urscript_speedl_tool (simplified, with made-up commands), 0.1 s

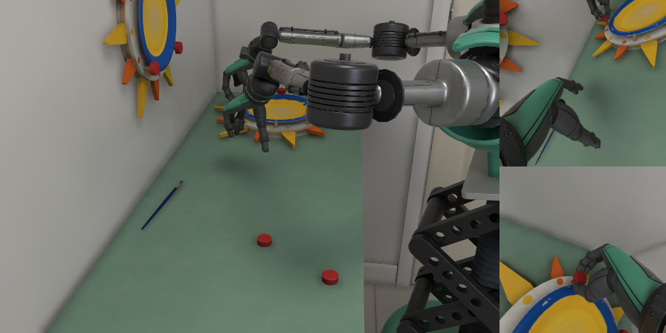R -51 535 1480, 0 100 0, -86 0 52, 21, tips 15 27 124, 24 63 125, 6 65 125, -10 43 55, -22 42 50. L -14 499 1102, 0 100 0, 62 -1 -79, 96, tips 15 12 123, 24 -106 124, 6 -106 125, -9 -40 66, -21 -39 60. Base. Camera 603, -1 46 89, 100 3 0

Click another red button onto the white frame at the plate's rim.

right: speedl(in_tool([-0.005, -0.003, 0.008, 0.00, 0.00, 0.00]), a=5)
right: rq_move(238)
right: set_thumb([0.000, 0.000, 0.000])
right: set_index([0.000, 0.000, 0.000])
right: set_middle([0.000, 0.000, 0.000])
right: set_ring([0.000, 0.000, 0.000])
right: set_little([0.000, 0.000, 0.000])
left: speedl(in_tool([0.000, 0.000, 0.000, 0.00, 0.00, 0.00]), a=5)
left: rq_move(0)
left: set_thumb([0.000, 0.000, 0.000])
left: set_index([0.000, 0.000, 0.000])
left: set_middle([0.000, 0.000, 0.000])
left: set_ring([0.000, 0.000, 0.000])
left: set_little([0.000, 0.000, 0.000])
set_base([0.000, 0.000, 0.00])
